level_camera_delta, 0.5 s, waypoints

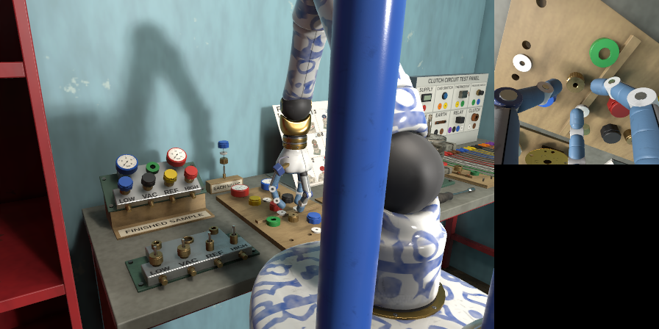R 115 358 849, 0 100 0, -49 0 87, 39, tips 0 -28 146, 24 13 147, -24 14 147. Base. Camera 407, 0 29 96, 100 1 0

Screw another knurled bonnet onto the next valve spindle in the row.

R501534499500505500501t500501500i500500500m500500500 B500500500
